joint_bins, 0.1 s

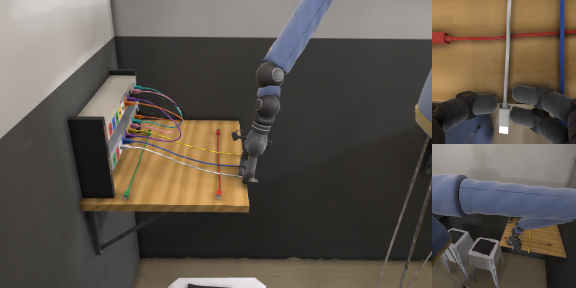R joints 76 79 -125 117 -28 -23 -152, 495 -484 851, 24 13 -96, -6 -99 -15, 16, tips 0 -20 159, 15 19 159, -15 19 160. Torso joints 931. Base. Camera 593 594 1557, 0 -88 -47, -100 -1 1

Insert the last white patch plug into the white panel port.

128 128 128 128 128 128 128 18 128 129 128 128 126 128 128 126 128 128 128 128 128
